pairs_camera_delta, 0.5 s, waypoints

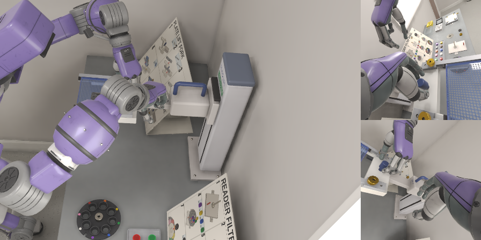R -72 -23 1069, 16 60 78, 40 -76 51, 38, tips 15 20 124, 24 73 125, 6 74 125, -10 40 66. L -172 -97 1192, -14 64 75, -54 -69 49, 38, tips 15 -20 124, 24 -73 126, 6 -73 125, -10 -40 66. Base. Camera 2026, 14 -64 -76

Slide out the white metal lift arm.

R: position x=+0 y=+0 z=+0 thumb thumb_x=+0 thumb_y=+0 thumb_z=+0 middle middle_x=+0 middle_y=+1 middle_z=+0 ring ring_x=+0 ring_y=+0 ring_z=+0 | L: position x=+3 y=-29 z=-15 grip=-1 thumb thumb_x=+0 thumb_y=+0 thumb_z=+0 index index_x=+0 index_y=+0 index_z=+0 middle middle_x=+0 middle_y=+0 middle_z=+0 ring ring_x=+0 ring_y=+0 ring_z=+0 | base forward=+0 left=+0 turn_left=+0.0
